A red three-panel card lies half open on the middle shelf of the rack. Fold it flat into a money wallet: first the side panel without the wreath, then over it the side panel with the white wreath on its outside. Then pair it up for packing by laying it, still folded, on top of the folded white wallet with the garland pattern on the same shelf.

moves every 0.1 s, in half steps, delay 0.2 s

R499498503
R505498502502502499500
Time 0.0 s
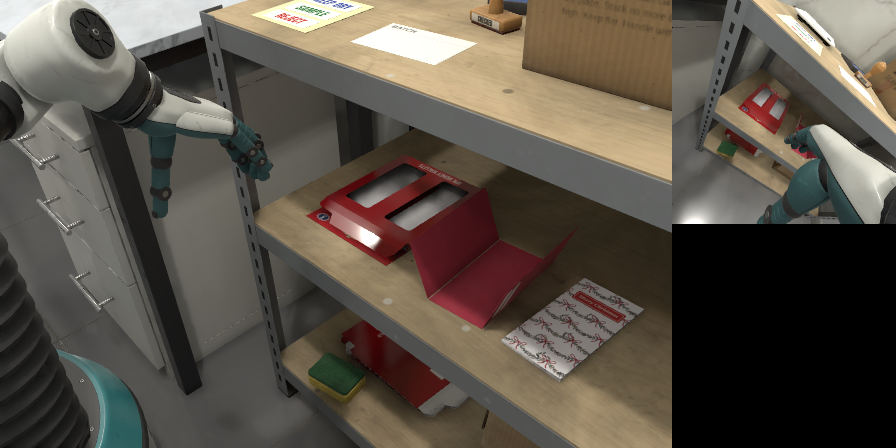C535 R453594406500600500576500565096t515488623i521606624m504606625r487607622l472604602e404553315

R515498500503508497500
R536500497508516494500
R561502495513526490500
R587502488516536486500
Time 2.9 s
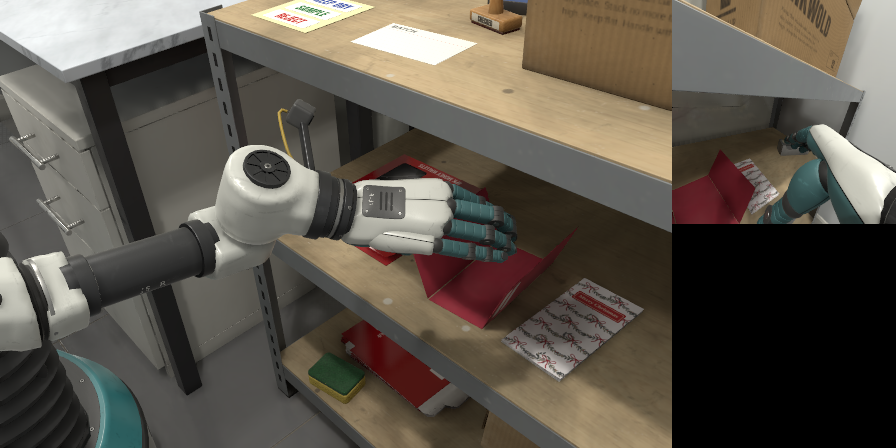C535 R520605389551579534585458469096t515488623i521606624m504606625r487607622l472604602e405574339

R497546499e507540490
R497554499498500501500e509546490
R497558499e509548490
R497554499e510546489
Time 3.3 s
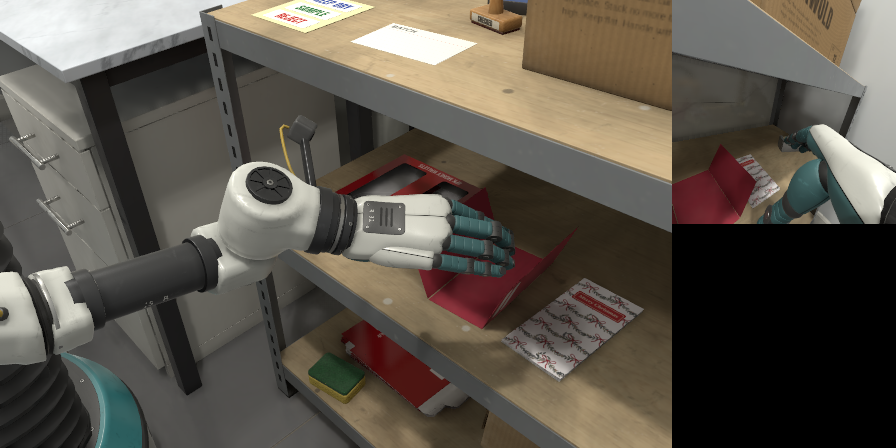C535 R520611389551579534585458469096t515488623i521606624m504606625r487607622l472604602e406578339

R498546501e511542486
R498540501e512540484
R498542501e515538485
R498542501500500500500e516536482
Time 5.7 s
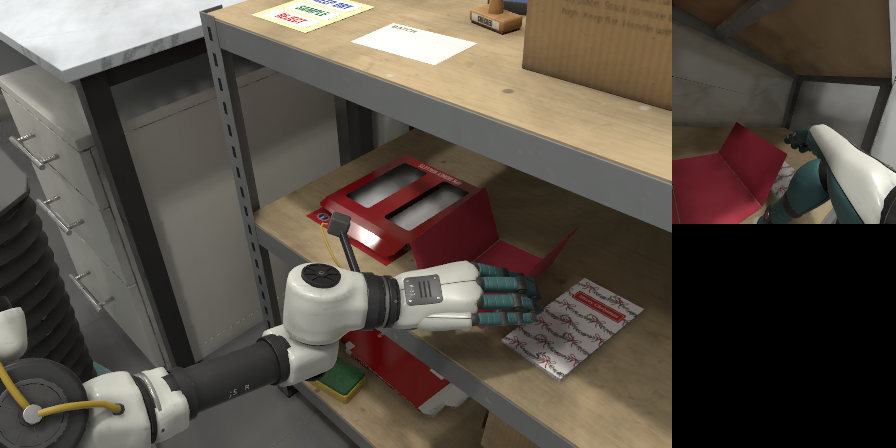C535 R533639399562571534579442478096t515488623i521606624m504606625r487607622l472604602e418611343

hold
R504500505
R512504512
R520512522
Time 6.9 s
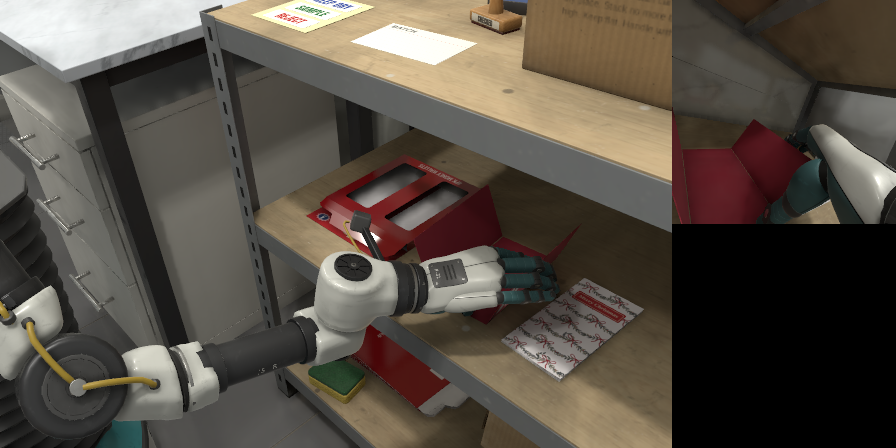C535 R540642407559575530580440493096t516489623i521606624m504606625r487607622l472604602e422616356

R489492514469502509500t499497499
R476486510469508520500
R464482512469510529500t499496499
R453484516476508535500t501500500
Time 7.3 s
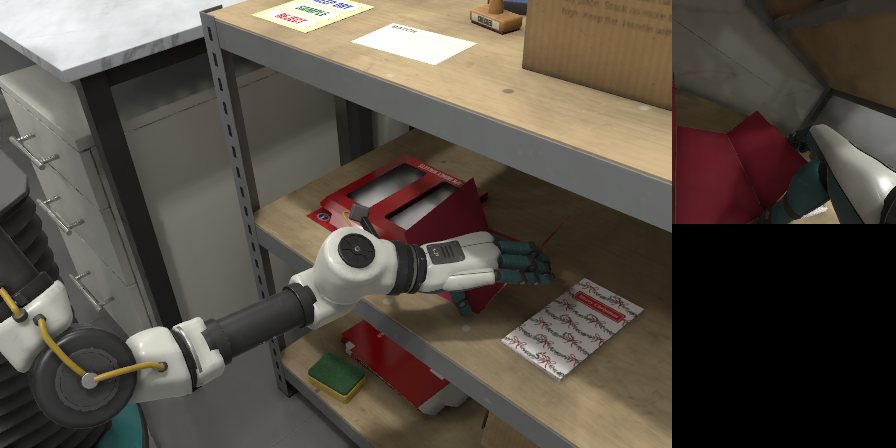C535 R539643410555582514582444506096t515488623i521606624m504606625r487607622l472604602e422619362

R447496519484502538500t500501500
R451504522493492540500
R457512521502484545500
R470516515508480549500
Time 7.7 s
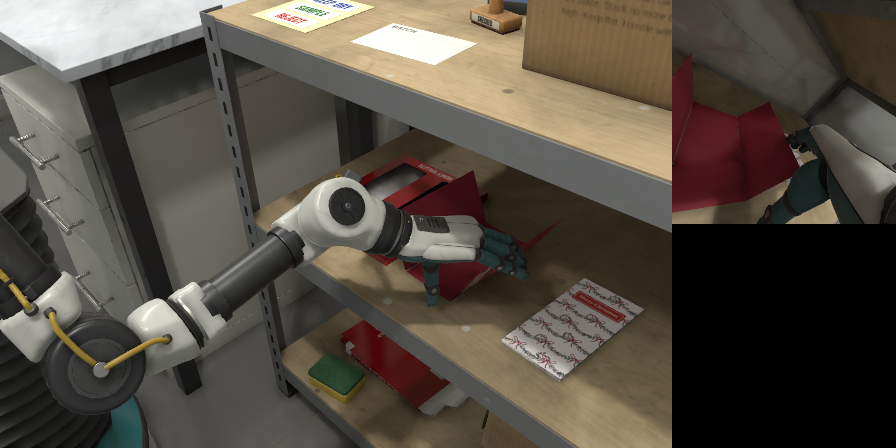C535 R529642412535594500593465510096t515487622i521606624m504606625r487607622l472604602e422620367

R479520511511478550500
R488522507509482542500
R493520505507488532500
R497516503504494518500
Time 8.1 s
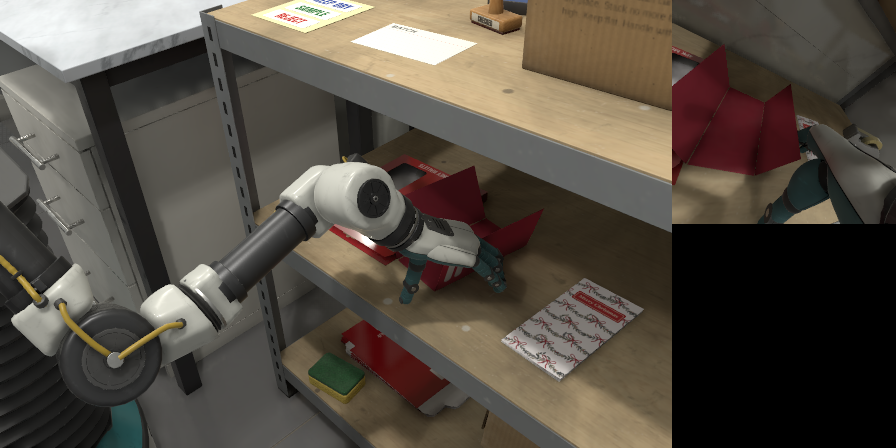C535 R523646416504600507597495522096t515487622i521606624m504606625r487607622l472604602e428617366

R497510499
R491502495
R484500489500500500500
R476498480
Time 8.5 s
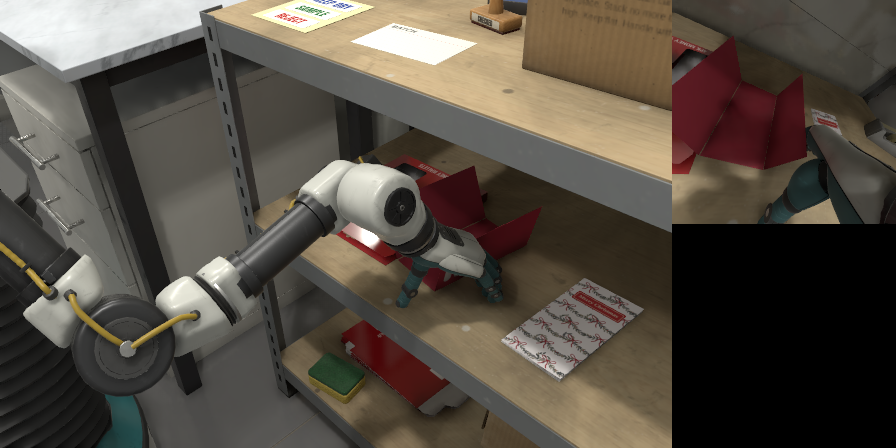C535 R522650416493599509596505526096t514487622i521606624m504607625r487607622l472604602e432614367

R469498474
R469498474
R477496482
R487490490501502502500m500498500
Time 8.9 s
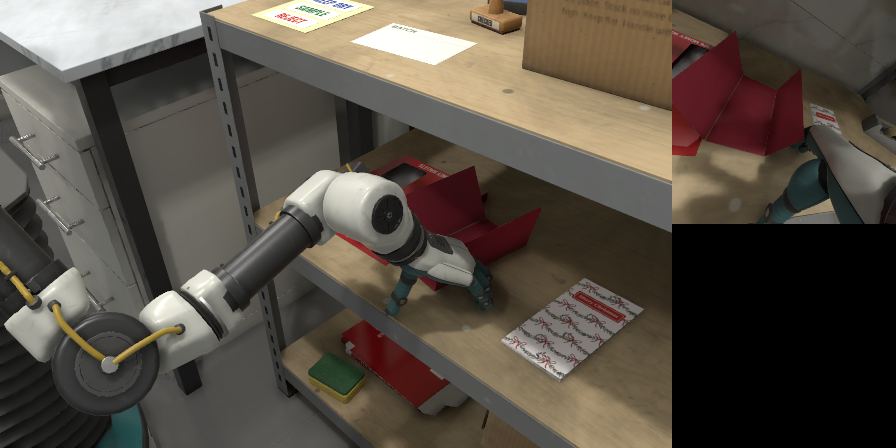C535 R517650412493599509596505526096t515487622i521606624m504607625r487607622l472604602e429613361

R495480498505504502500
R496466502517508504500
R495454504528514505500m500501500
R496448506541522508500
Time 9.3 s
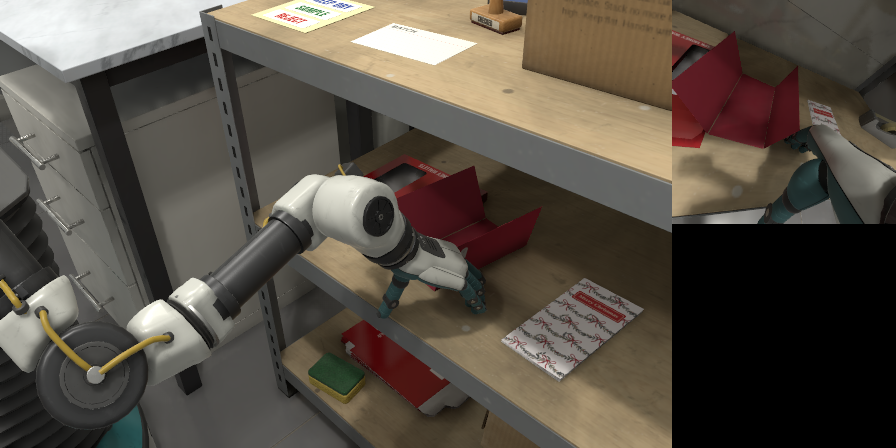C535 R515648411492599511597505524096t514487622i521606624m504606625r487607622l472604602e428612355

R496446511550528511500
R497450512554530514500
R501454517550532515500
R517468530540532522500
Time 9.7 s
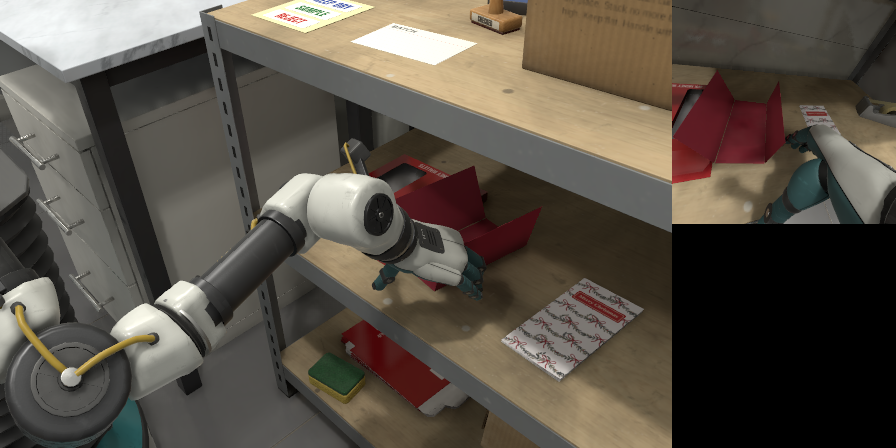C535 R515639413490592539599506511096t515487622i521606624m504607625r487607622l472604602e430602343

R535484546529530531500
R552502558515526539500
R558514564505522541500
R550514559501518537500
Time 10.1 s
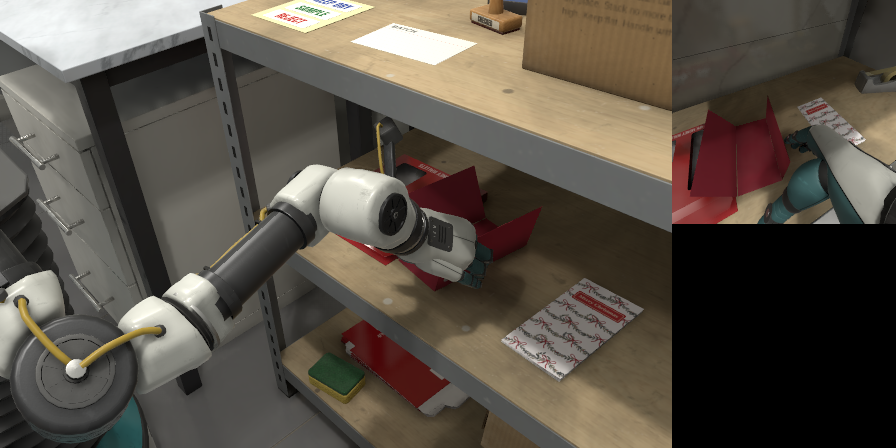C535 R519634421487577562597522494096t515487622i521606624m504607625r487607622l472604602e433600343

R535510546501512528500
R519502524500508515500
hold
hold
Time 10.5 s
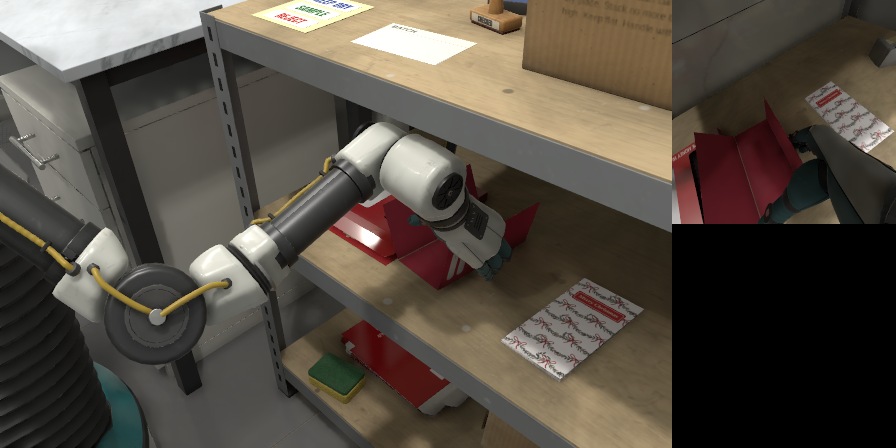C535 R528637431477572566589543484096t515487622i521606624m504607625r487607622l472604602e441607370

hold
R498496501
R499498498
R497498493
R497498484497500497500
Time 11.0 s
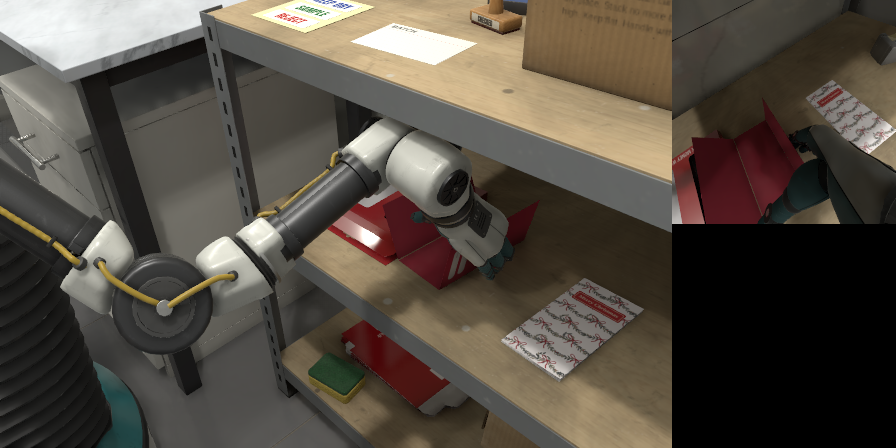C535 R529637432477572566588544483096t515487622i521606624m504607625r487607622l472604602e443607374

R495498478493502490500
R493498479487506480500
R491498484481510467500
R490498493475512458500
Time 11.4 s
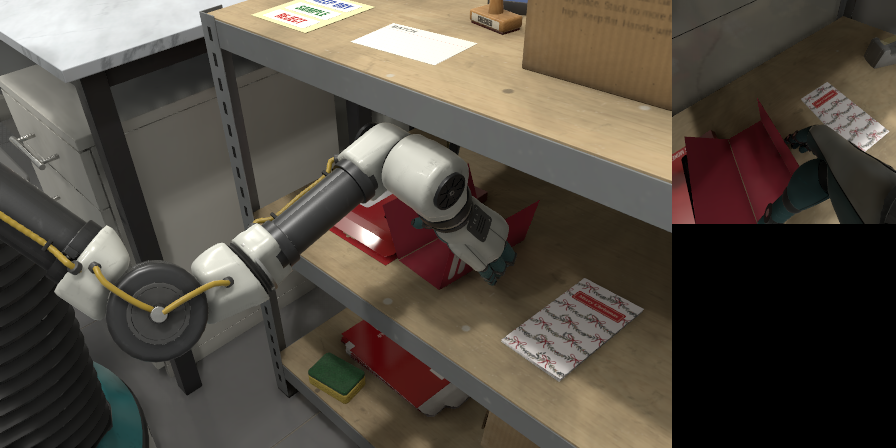C535 R528637429480574564590540481096t515487622i521606624m504607625r487607622l472604602e442607371

R490500498473512453500
R490498498472514451500
R490500498472514451500
R488500499470514452500
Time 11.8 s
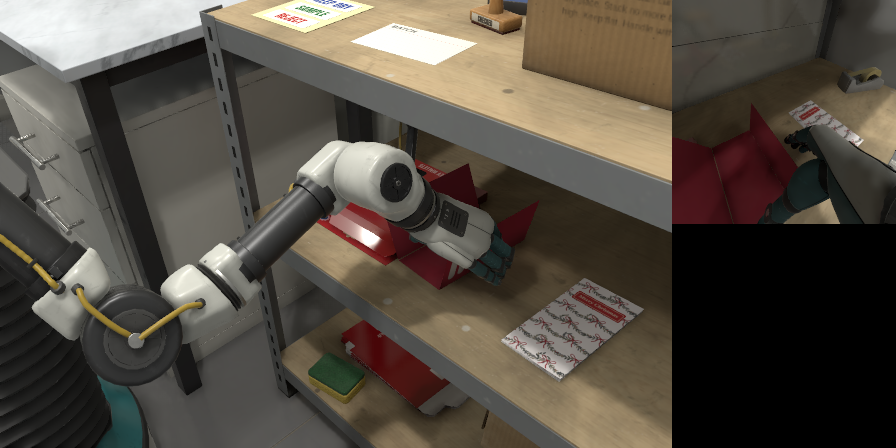C535 R528638426507586551595510470096t515487622i521606624m504607625r487607622l472604602e433614371

R488502499469514450500
R490504498469514450500
R491506500469514450500
R492508501474512455500
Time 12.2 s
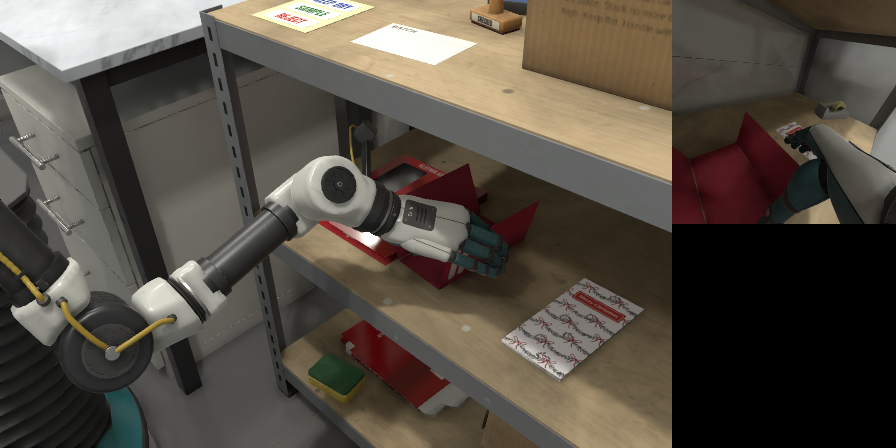C535 R528639425539586532589474463096t515487622i521606624m504607625r487607622l472604602e421623377

R495510502479510461500
R497512503483508470500
R502514504490504482500
R504514505
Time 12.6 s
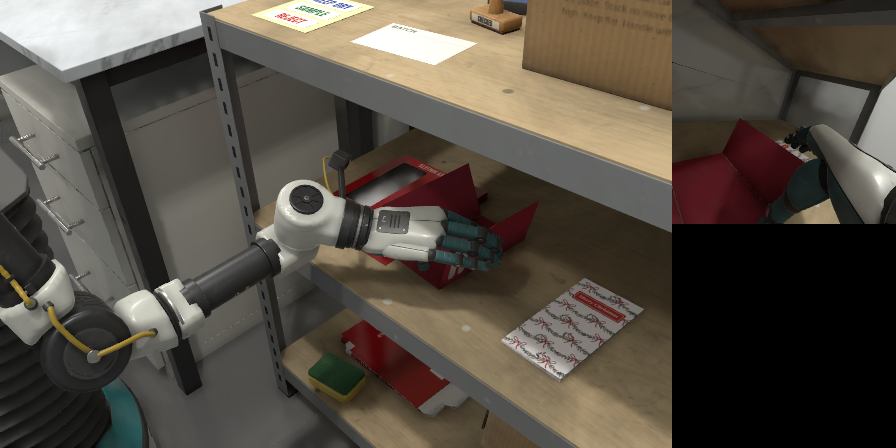C535 R528640424564576514574444463096t515487622i521606624m504607625r487607622l472604602e412627382

R503510503499500498500
R500510500
R497508493t500499500
R492508482
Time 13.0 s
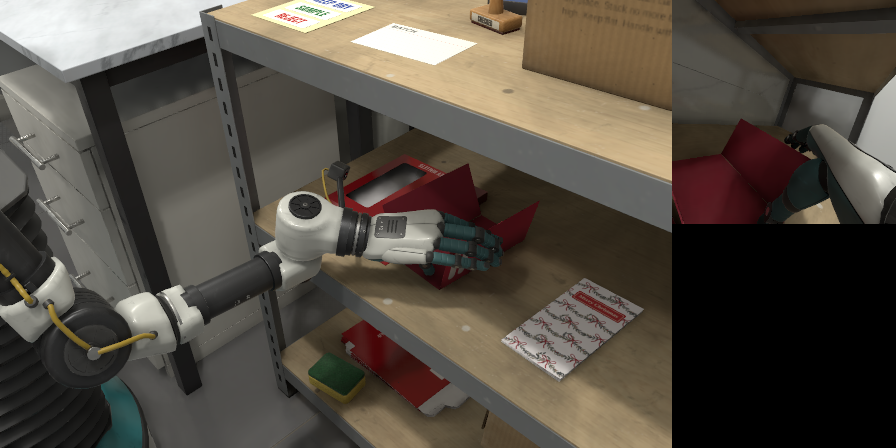C535 R528642425568572511571439464096t515489623i521606624m504607625r487607622l472604602e412627383

R485508465
R478506455t496496498
R475504448t492494497
R476504449t490492497
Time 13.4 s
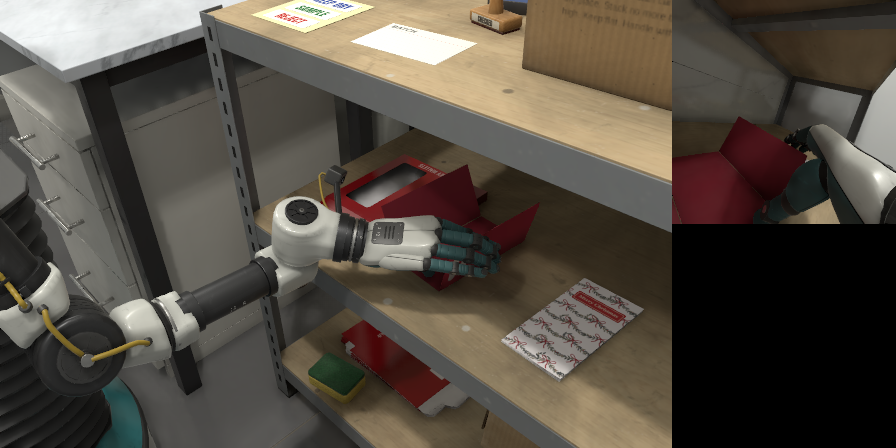C535 R527643422568573512571440464096t522492625i521606624m504607625r487607622l472604602e411627381

R481502460t490491497
R486504473t491491497
Rt491492497
R494504492
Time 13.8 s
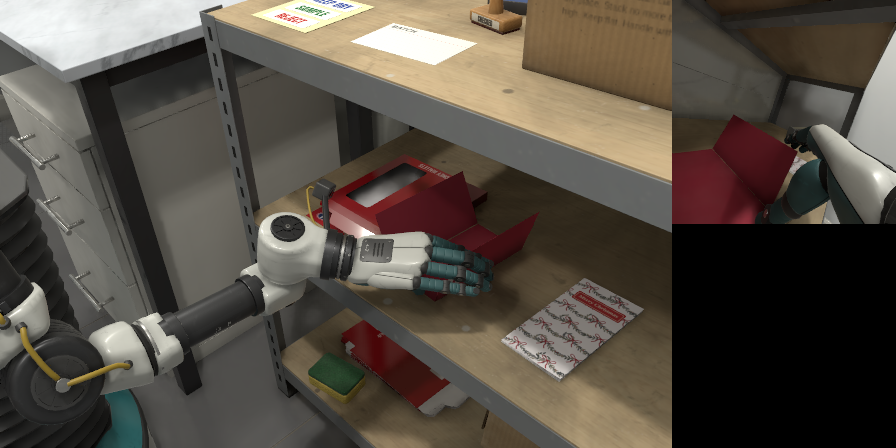C535 R523642414568572512571440463096t518490624i521606624m504607625r487607622l472604602e408627371

Rt491493496
Rt491493496
R498506496t491493496
R498502496
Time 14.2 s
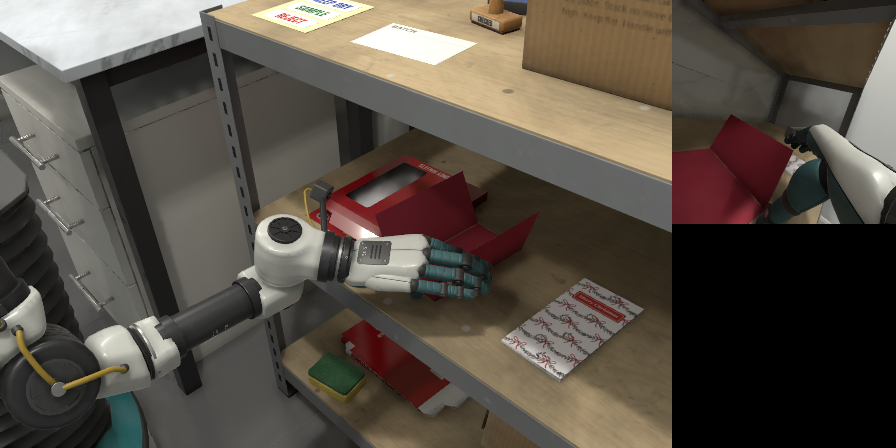C535 R522642413568572512571440463096t516489623i521606624m504607625r487607622l472604602e407627369

R498498496
R500492500503504501500
R503488507508506503500
R507492516514510507500t497496498
R510498524517512508500t503501501
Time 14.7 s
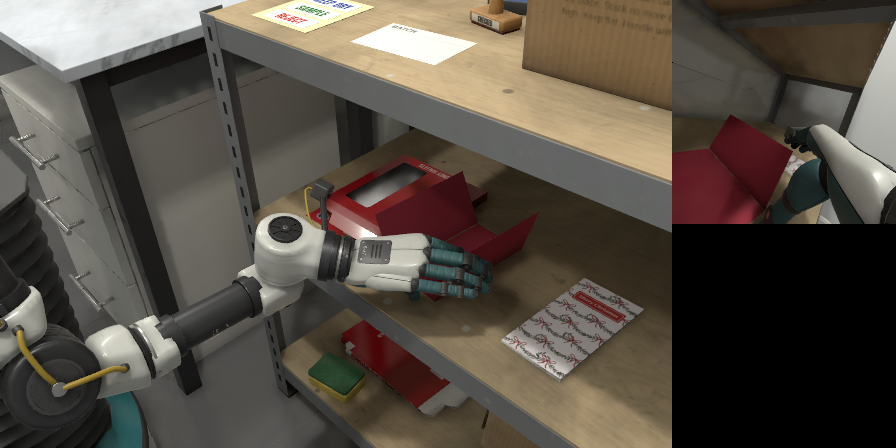C535 R522642413568573511571440462096t511485621i521606624m504607625r487607622l472604602e407627370

R511506521516512506500t506505503
R508512514511508504500t506505503
R505512507505504502500
R502508504
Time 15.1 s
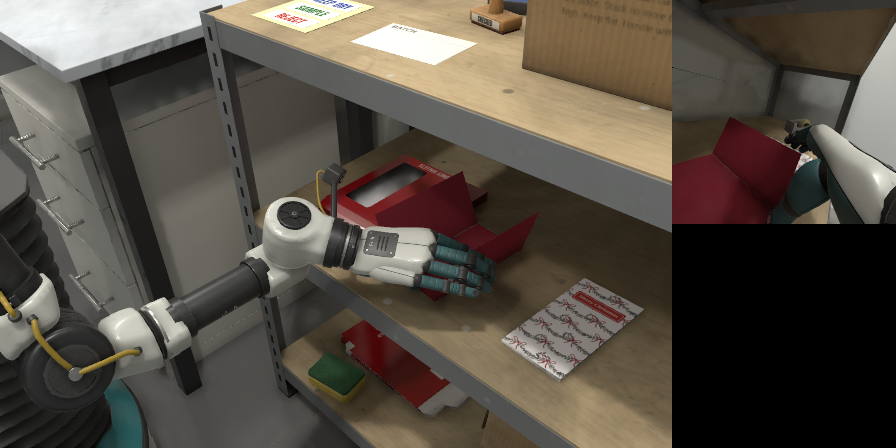C535 R524642417565575514570448452096t511485621i521606624m504607625r487607622l472604602e409627377

R500506504498498501500t501501500
R502504505493494503500t501500500
R505502511485486505500
R509500516476478506500t502499500
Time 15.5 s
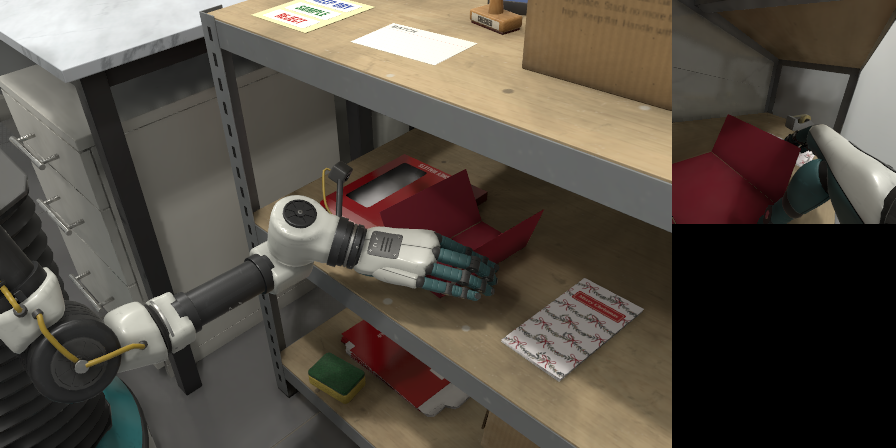C535 R525644418564575515570450450096t515488623i521606624m504607625r487607622l472604602e410627378

R510500522468474507500t500499500
R509500525462472508500t500498499
R506500528459476505500t499498499
R503500527455478502500
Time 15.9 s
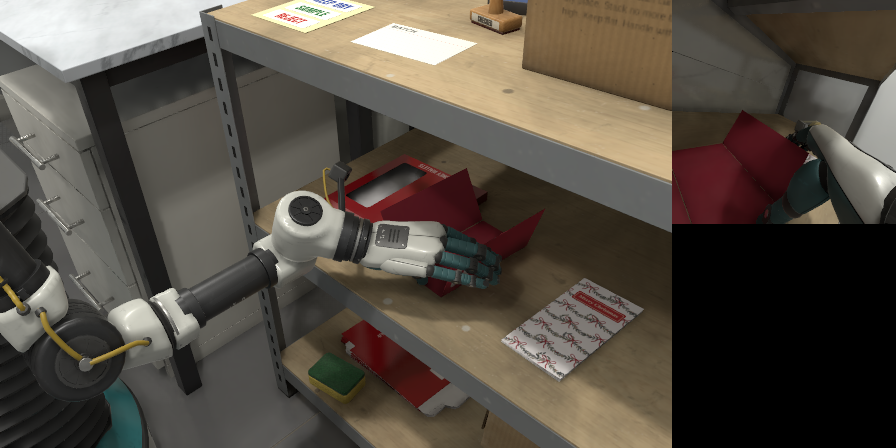C535 R526643420559580513578448466096t517489623i521606624m504607625r487607622l472604602e412627379

R499502529452480499500
R499502527453482497500t499499500
R496504526454482494500
R495504524457482491500t498498499
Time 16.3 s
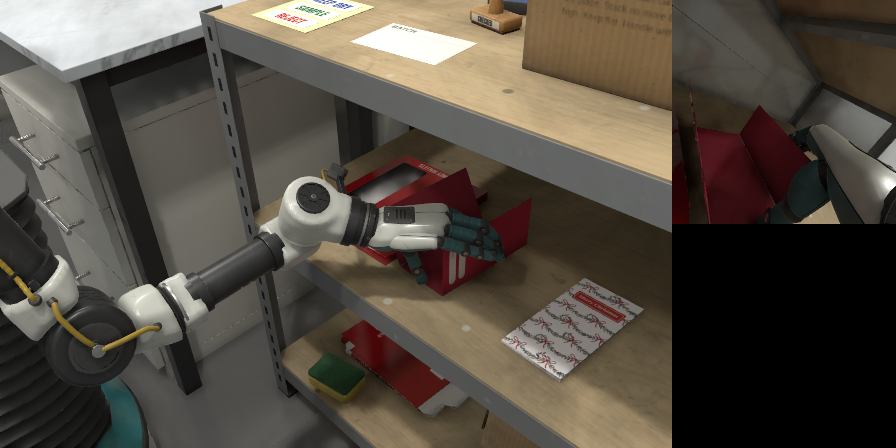C535 R527643426555584498583445494096t516488623i521606624m504607625r487607622l472604602e414626384

R493504518466484491500
R495506513475488493500
R497504503485494496500
R498504501t499497499
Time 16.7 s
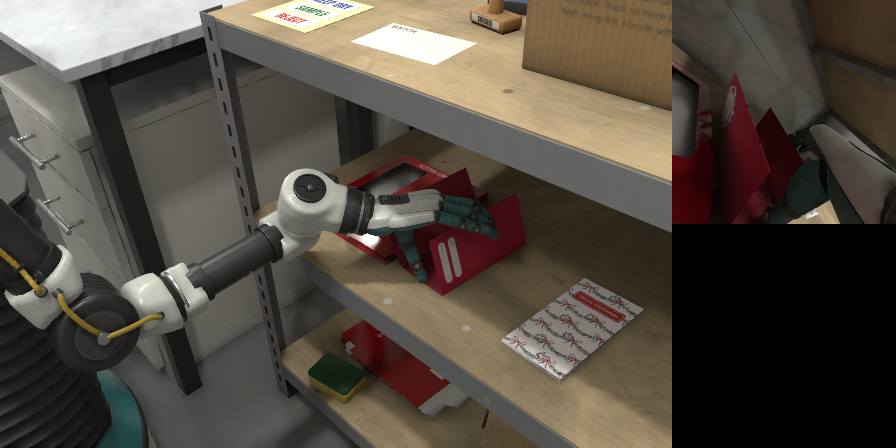C535 R527643430559579483581444518096t515489623i521606624m504607625r487607622l472604602e413627389

R499502498498498496500t501497499
hold
R498502496t502498499
Rt502499499
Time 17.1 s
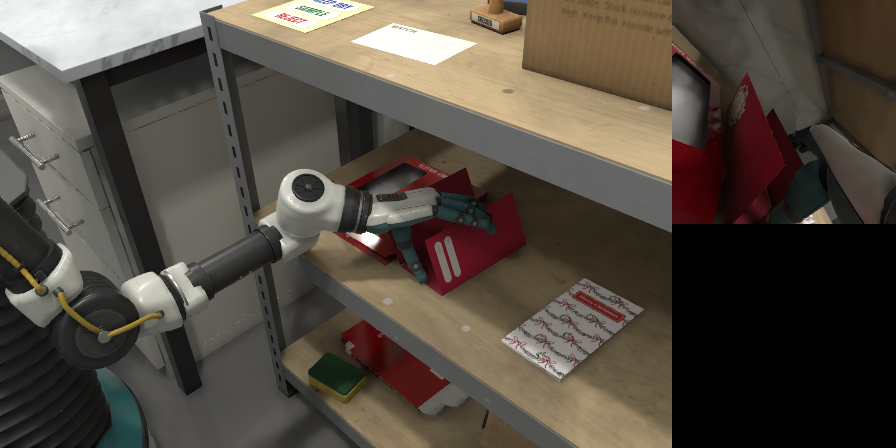C535 R527643431560577479580444523096t513488623i521606624m504607625r487607622l472604602e412627390

Rt503500500
Rt502501500
Rt503502501
Rt504503501
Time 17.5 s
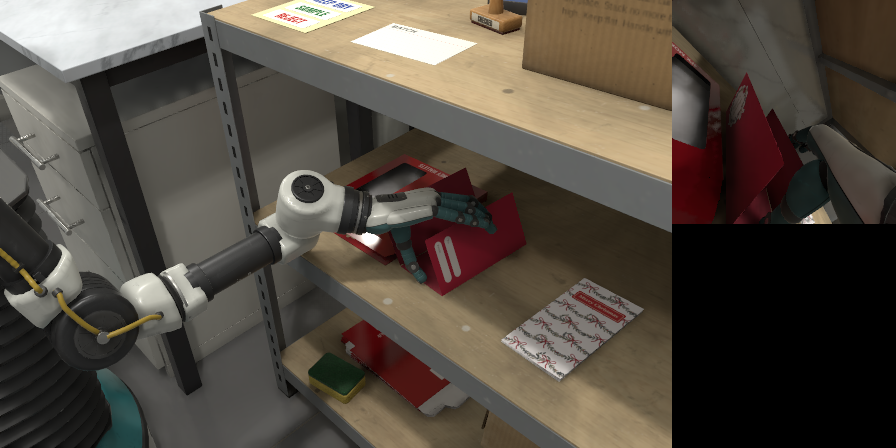C535 R527643431561577480579444524096t513488622i521606624m504607625r487607622l472604602e412627390

Rt504504501
Rt504503501
Rt504501501
hold
Rt505500500
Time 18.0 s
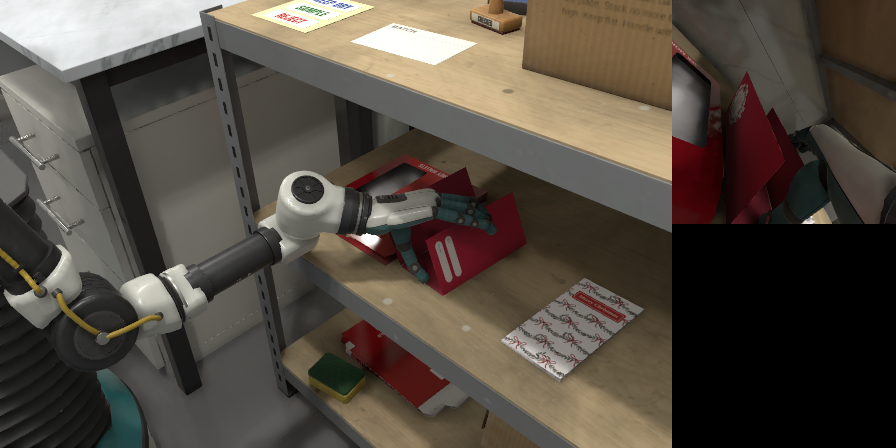C535 R527643431561577479579444524096t514491623i521606624m504607625r487607622l472604602e412627390

hold
hold
hold
hold
Rt505500500
hold
Rt506500500
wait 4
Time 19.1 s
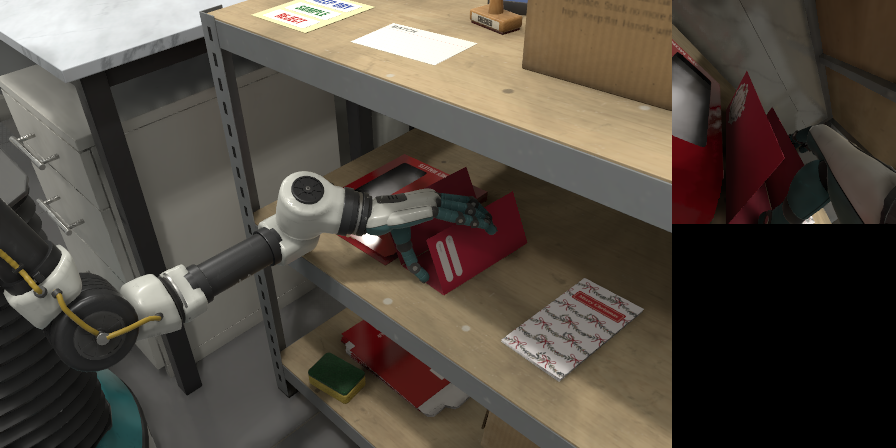C535 R527643431561577479579444524096t515492623i521606624m504607625r487607622l472604602e412627390

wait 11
Rt506499501
hold
hold
Rt506499500
hold
hold
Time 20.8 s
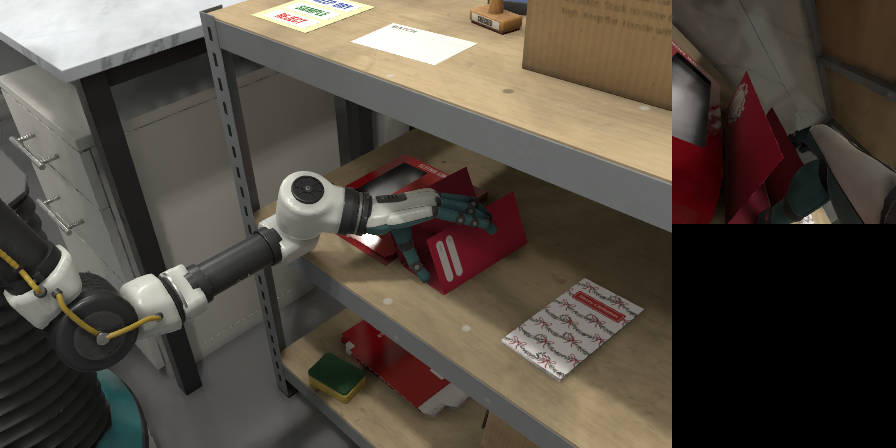C535 R527643431561577479579444524096t516493624i521606624m504607625r487607622l472604602e412627390

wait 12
Rt505499499
hold
Rt507499499
Rt505499500
Rt502499500
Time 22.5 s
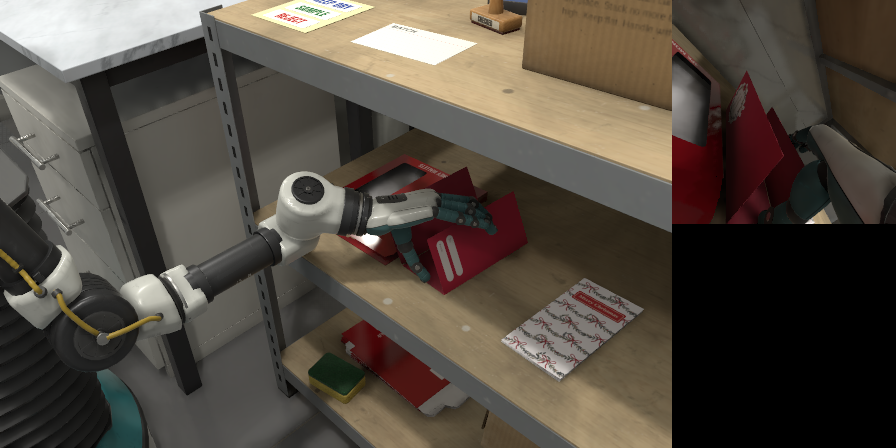C535 R527643431561577479579444524096t516493623i521606624m504607625r487607622l472604602e412627390

hold
Rt503499500
hold
Rt502500500
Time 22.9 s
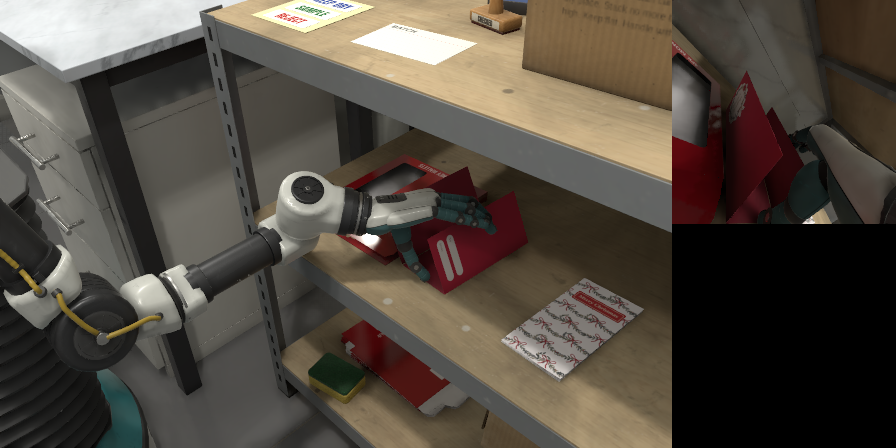C535 R527643431561577480579444524096t516493623i521606624m504607625r487607622l472604602e412627390

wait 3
R496500500501500506500
R491498504502500514500
R487496510502498530500
R482494514505494541500t502498500
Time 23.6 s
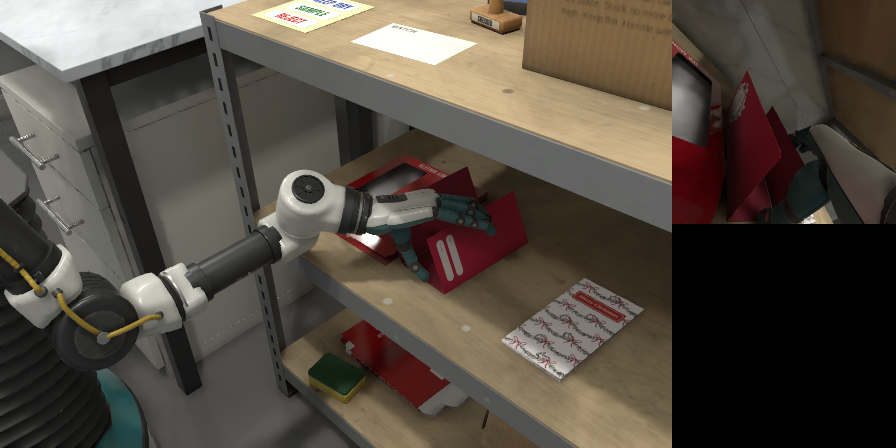C535 R526644431558579480581446524096t516495623i521606624m504607625r487607622l472604602e412627390

R480496515505490552500t499496500
R481502512508488558500t497496500
R485506511508488558500t497496500
R489510509506490554500
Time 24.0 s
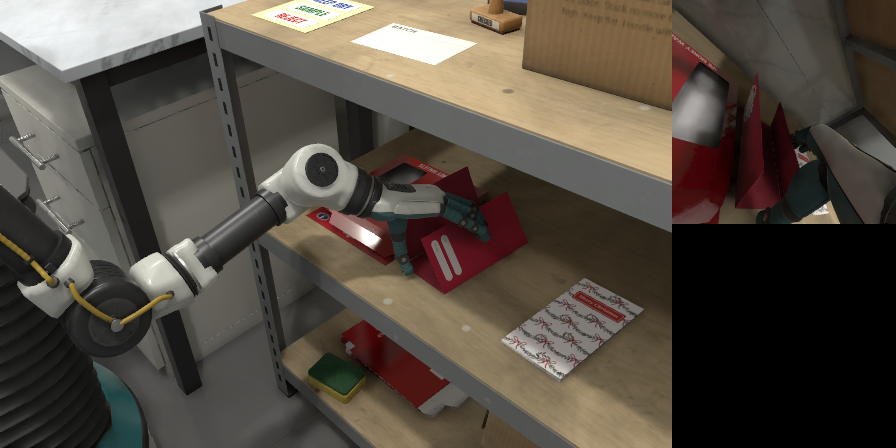C535 R522644433535592484592470526096t517491623i521606624m504607625r487607622l472604602e416625393

R491514508505492546500
R493518505504494533500
R495516502
R497510499501500506500
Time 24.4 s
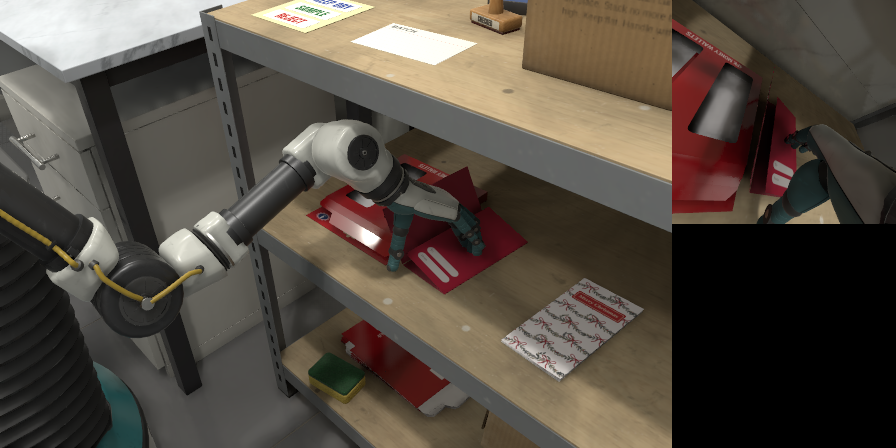C535 R519648435503599489595501532096t515488623i521606624m504607625r487607622l472604602e426620395

R494502492
R490502482
R482502464m500499501
R476500449
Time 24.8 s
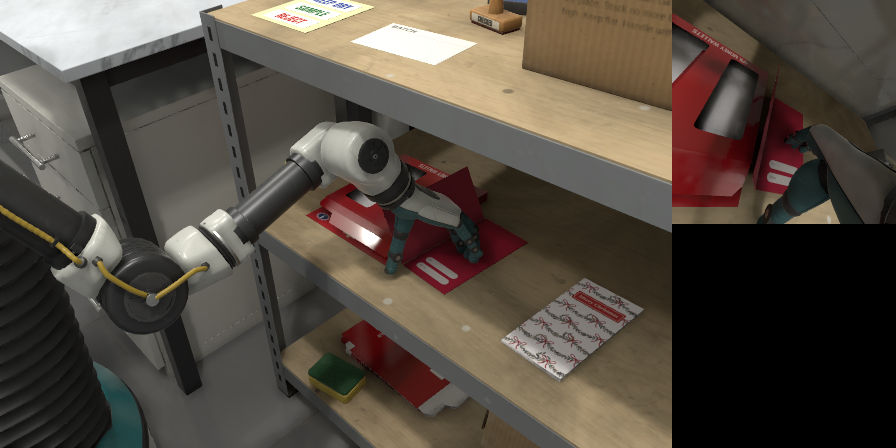C535 R519649435498599490595505532096t515488623i521606624m504608625r487607622l472604602e428619395

R469500439m499497501
R470500441501500502500m499496501
R476500454m499496501
R484500468m500496501
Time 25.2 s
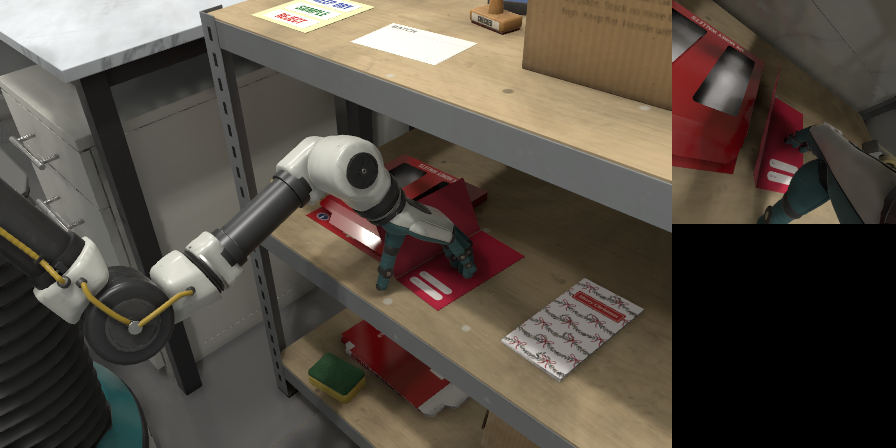C535 R514650426499600490595504532096t515488623i521606624m504608625r487607622l472604602e426621385

R490500482m500496501
hold
hold
hold
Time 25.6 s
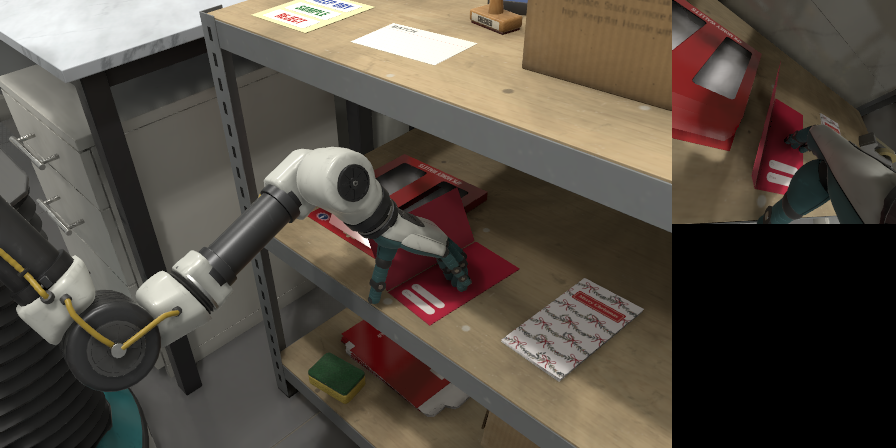C535 R512649420499600491594504533096t515488623i521606624m504607625r487607622l472604602e424621376

R496496500501504502500m500496501
R494490501503508503500
R491482504509520505500
R487474506517532508500m500499500
R482472510522542510500m500502499
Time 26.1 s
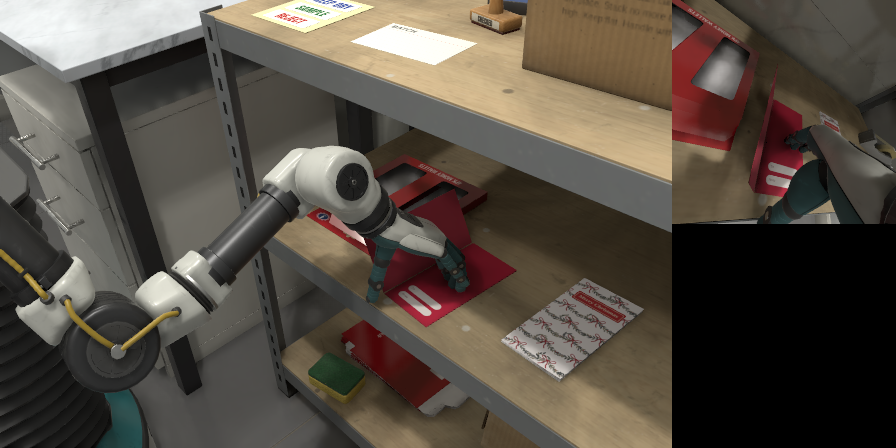C535 R511649420497600492595505529096t515488623i521606624m504604626r487607622l472604602e424621375

R481474511526550510500m500503499
R480476513529554511500
R477476512529556511500
R477478512530554513500
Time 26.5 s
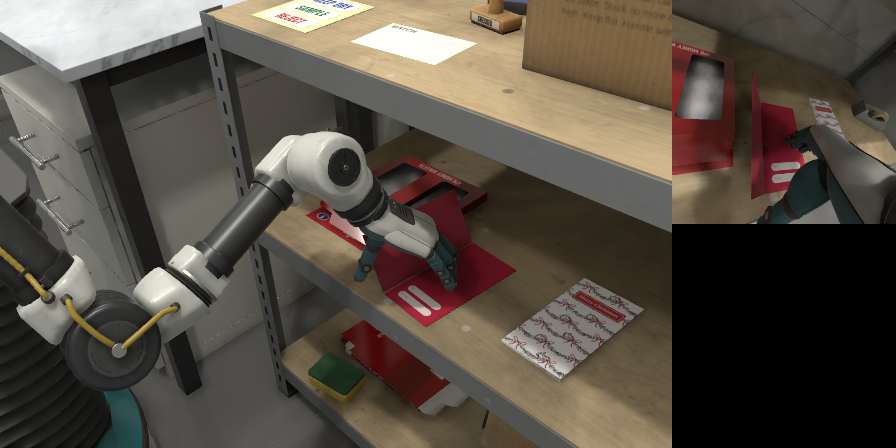C535 R508644423491599509600509502096t515488623i521606624m504606625r487607622l472604602e424621376

R477480512528554514500
R480480513530554513500
R484482514529556511500
R495488513529556511500
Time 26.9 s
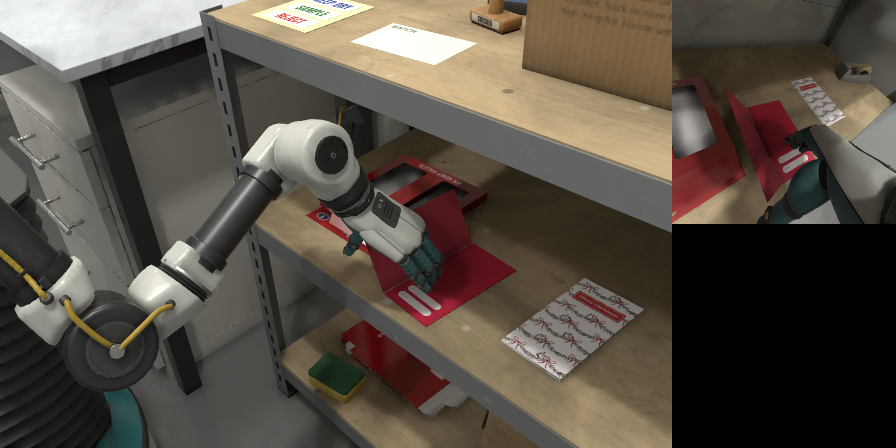C535 R504641426490594532593520469096t515488623i521606624m504606625r487607622l472604602e423621376

R510494513527554512500
R522498515527552512500
R527502512526550510500
R524508509521538508500
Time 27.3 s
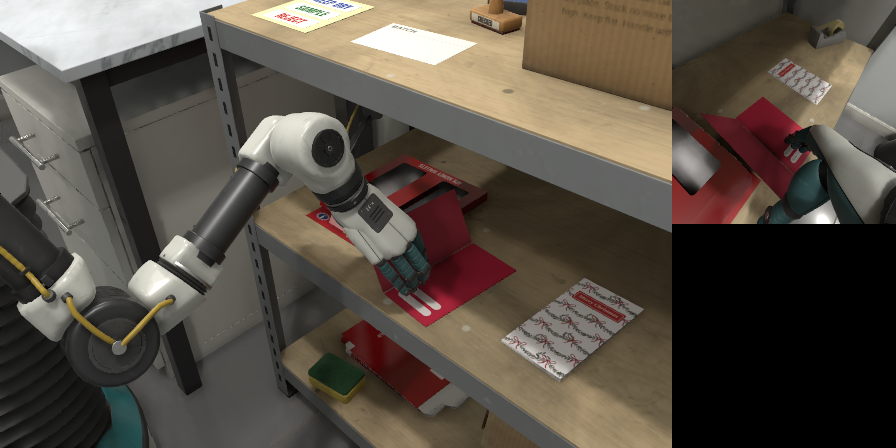C535 R504639430498586551575535444096t515488623i521606624m504606625r487607622l472604602e423622378

R517512504513524505500
R509510500505512502500
R504506500503506501500
R503504501502508499500
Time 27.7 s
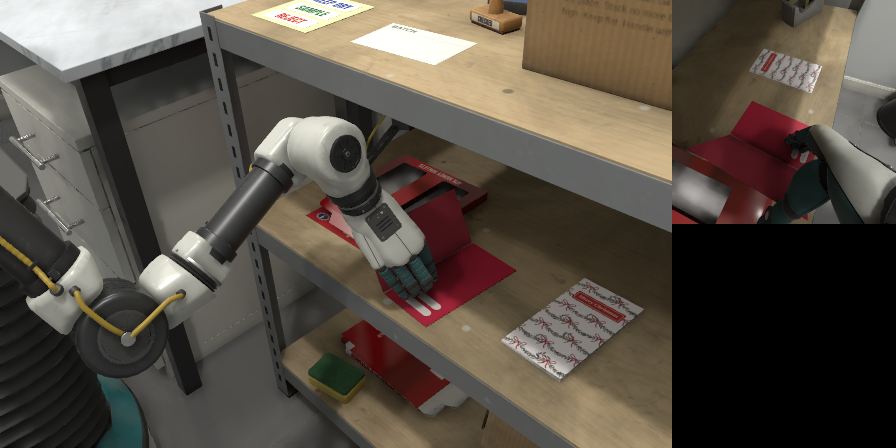C535 R509641431507579561558546433096t515488623i521606624m504606625r488606622l472604602e425621380

R503504501504512498500
R504502500505524498500r500503500
R506500499509534496500r499504499
R508500499510542493500
